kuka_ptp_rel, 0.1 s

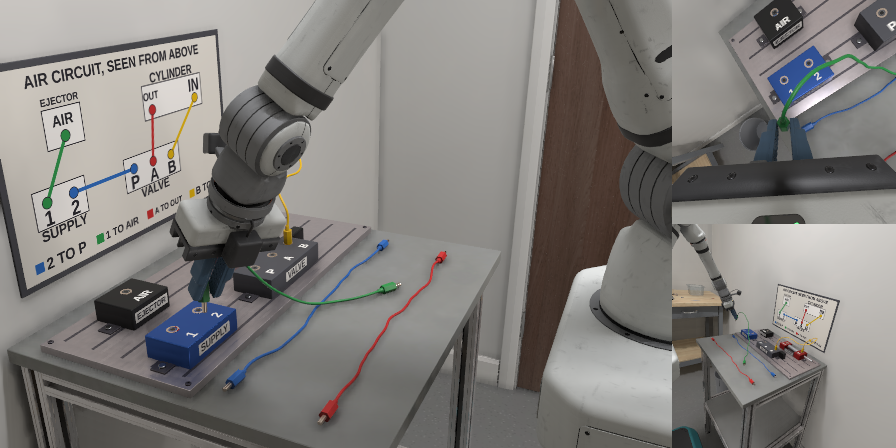R joints -32 25 118 -48 24 104, 547 229 142, 45 -7 -89, -45 -88 -16, 14. Torso joints 544. Base. Camera 110 782 495, 41 -84 -37, -90 -43 -1

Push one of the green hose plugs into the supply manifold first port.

PTP_REL {A1 0.33, A2 1.54, A3 -0.37, A4 -7.25, A5 0.64, A6 3.77}
GRIP(0.3)
